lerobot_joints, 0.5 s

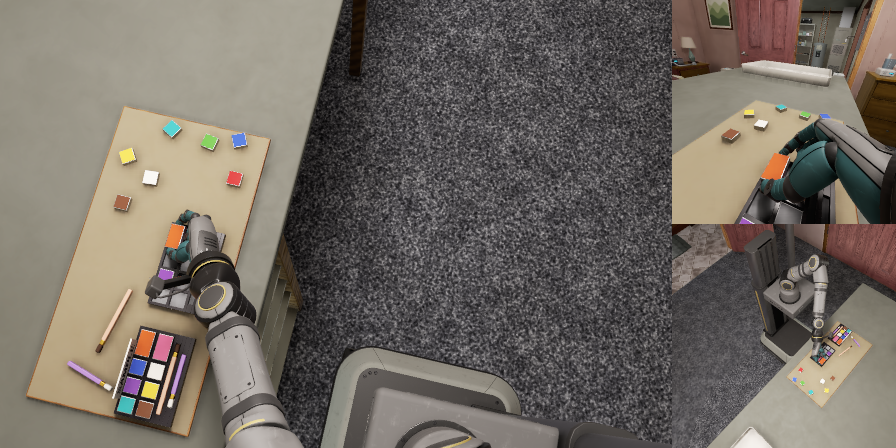R joints -29 39 -60 115 121 4 -27, 526 -249 35, 63 0 -77, -1 -100 0, 22, tips 13 15 105, 12 63 106, 6 37 57. Torso joints 539. Base. Camera 241 -71 1048, 5 -24 -97, -97 -22 1
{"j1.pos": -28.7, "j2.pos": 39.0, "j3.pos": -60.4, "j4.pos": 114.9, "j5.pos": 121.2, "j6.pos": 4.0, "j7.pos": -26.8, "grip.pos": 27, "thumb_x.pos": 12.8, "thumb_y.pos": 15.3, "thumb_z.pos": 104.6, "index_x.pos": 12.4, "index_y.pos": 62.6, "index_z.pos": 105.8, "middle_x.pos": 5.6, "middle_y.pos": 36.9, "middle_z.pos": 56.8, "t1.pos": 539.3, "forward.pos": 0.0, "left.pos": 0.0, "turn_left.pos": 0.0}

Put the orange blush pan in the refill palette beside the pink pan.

{"j1.pos": -29.1, "j2.pos": 40.9, "j3.pos": -61.2, "j4.pos": 114.8, "j5.pos": 122.2, "j6.pos": 5.4, "j7.pos": -26.4, "grip.pos": 9, "thumb_x.pos": 12.7, "thumb_y.pos": 20.6, "thumb_z.pos": 103.8, "index_x.pos": 13.3, "index_y.pos": 57.3, "index_z.pos": 105.0, "middle_x.pos": 5.6, "middle_y.pos": 36.9, "middle_z.pos": 56.7, "t1.pos": 539.3, "forward.pos": -0.1, "left.pos": -0.1, "turn_left.pos": 0.0}
